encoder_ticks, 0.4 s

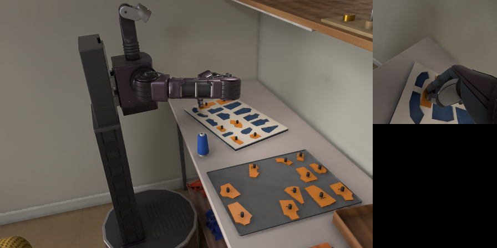R joints 86 23 -102 119 68 -44 21, 366 95 66, 0 0 -100, 14 99 0, 3, tips 13 31 105, 20 45 106, 5 48 105, -8 37 47, -18 35 43. Torso joints 568. Base. Camera -91 -1298 782, 22 84 -49, 95 -30 -8
3031,2315,887,3399,2819,1543,2283,3,13,31,105,20,45,106,5,48,105,-8,37,47,-18,35,43,568,0,0,2048

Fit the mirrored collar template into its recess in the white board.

2994,2214,889,3341,2789,1543,2291,0,14,42,101,19,40,104,5,42,103,-8,37,47,-18,35,43,568,0,0,2048
